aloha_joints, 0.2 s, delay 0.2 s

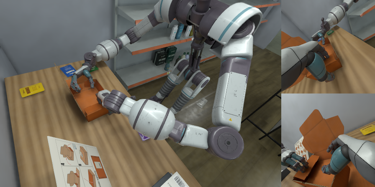R joints 25 43 -21 94 124 -34 -15, 656 -197 854, 2 94 -33, 99 3 17, 62, tips 23 17 153, 30 99 155, 6 100 154. L joints 69 41 -68 104 84 -54 -36, 603 2 855, 1 -11 -99, -7 99 -11, 69, tips 21 -14 153, 30 -103 155, 6 -104 154. Torso joints 502. Base. Camera 804 499 1562, -45 -51 -73, -83 54 14
[1.211, 0.710, -1.181, 1.822, 1.463, -0.945, -0.634, 0.58, 0.021, -0.014, 0.153, 0.030, -0.103, 0.155, 0.006, -0.104, 0.154, 0.444, 0.753, -0.362, 1.647, 2.157, -0.586, -0.268, 0.52, 0.023, 0.017, 0.153, 0.030, 0.099, 0.155, 0.006, 0.100, 0.154, 0.502, 0.000, 0.000, 0.000]

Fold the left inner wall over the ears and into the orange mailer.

[1.241, 0.648, -1.211, 1.797, 1.401, -0.986, -0.571, 0.52, 0.021, -0.019, 0.153, 0.030, -0.098, 0.155, 0.006, -0.103, 0.154, 0.441, 0.738, -0.360, 1.637, 2.161, -0.590, -0.278, 0.32, 0.023, 0.034, 0.152, 0.030, 0.087, 0.154, 0.006, 0.091, 0.153, 0.502, 0.000, 0.000, 0.000]
